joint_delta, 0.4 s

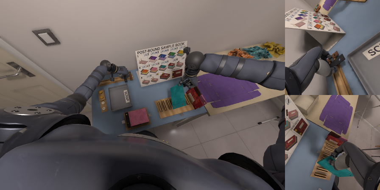R joints 87 36 -104 106 72 -88 145, 494 -149 226, -8 34 -94, 30 -89 -35, 0, tips 14 38 124, 19 53 125, 6 53 125, -10 40 61, -20 38 54. L joints 25 30 -20 67 64 -58 -69, 585 289 51, 15 9 -98, -49 87 0, 9, tips 15 -31 124, 15 -66 126, 7 -44 69, -10 -40 61, -21 -40 55. Torso joints 844. Base. Head 13 63. Camera 113 14 735, 44 11 -89, 23 -97 0

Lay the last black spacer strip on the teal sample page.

R420642578513578685432500t505530486i500483492m499487493r500500500l501500500 L318577517786397508690491t500495499i501506498m500499498r500499498l500500500 B500500500
